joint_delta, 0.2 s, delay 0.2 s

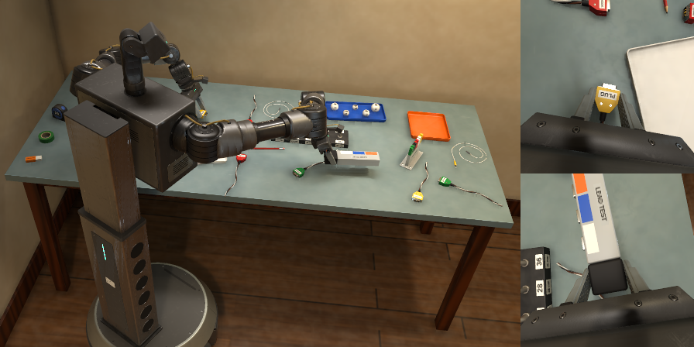R joints 87 33 -108 70 -72 -24 3, 660 -417 75, 28 -38 -88, -81 -59 0, 54. L joints 65 37 -69 86 -70 -7 -123, 584 199 57, 14 -42 -90, -95 -31 0, 39. Torso joints 748. Base. Camera -967 -1160 1524, 62 41 -66, 59 -81 4

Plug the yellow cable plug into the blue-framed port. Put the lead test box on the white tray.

R558544497733532478380490 L562491480606477463714490 T501 B500500500
